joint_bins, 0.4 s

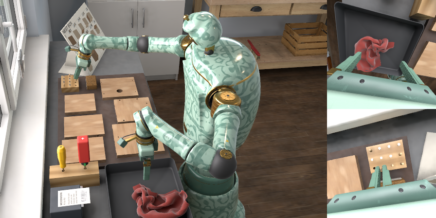R joints 68 50 -45 67 90 -92 32, 642 -456 90, 36 1 -93, 5 -100 0, 8. L joints 101 75 -81 124 136 -120 90, 403 340 191, 0 0 -100, 0 -100 0, 110. Torso joints 275. Base. Camera 583 1360 1215, -18 -78 -59, -98 19 6

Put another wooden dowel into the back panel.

109 155 137 178 166 119 82 0 128 128 128 128 128 128 128 255 128 128 128 128
